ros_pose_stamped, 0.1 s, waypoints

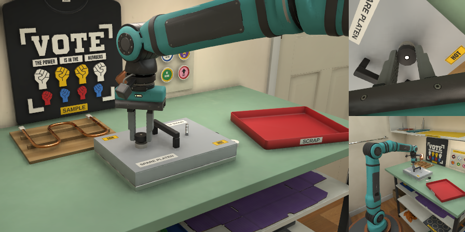R 678 177 76, 0 0 -100, 66 75 0, 29. Camera -69 590 432, 78 -53 -34, -56 -83 2
pose: {position: {x: 0.6778, y: 0.1773, z: 0.0757}, orientation: {x: -0.354, y: -0.935, z: -0.002, w: 0.001}}
gripper: {position: 0.0287}

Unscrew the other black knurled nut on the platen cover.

pose: {position: {x: 0.6790, y: 0.1775, z: 0.0753}, orientation: {x: -0.039, y: -0.999, z: 0.000, w: -0.002}}
gripper: {position: 0.0000}
